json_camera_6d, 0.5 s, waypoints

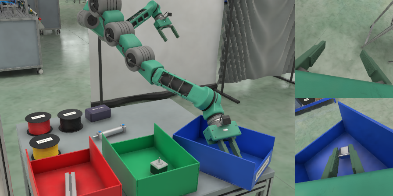R 285 213 1029, 31 85 -43, -91 13 -39, 27. L 158 -397 2108, 50 85 -16, -73 31 -61, 104. Base. Camera 612, 2 -93 -37
{"right": {"position": [0.285, 0.213, 1.029], "rotation": [0.274, -0.513, -0.813, -0.911, 0.133, -0.391], "gripper": 0.027}, "left": {"position": [0.158, -0.397, 2.108], "rotation": [0.468, -0.422, -0.776, -0.728, 0.313, -0.609], "gripper": 0.104}, "base": [0.000, 0.000, 0.000]}

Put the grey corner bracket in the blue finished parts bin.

{"right": {"position": [0.286, 0.228, 1.036], "rotation": [0.269, -0.512, -0.816, -0.914, 0.129, -0.383], "gripper": 0.046}, "left": {"position": [0.158, -0.397, 2.108], "rotation": [0.468, -0.422, -0.777, -0.728, 0.314, -0.609], "gripper": 0.104}, "base": [0.000, 0.000, 0.000]}
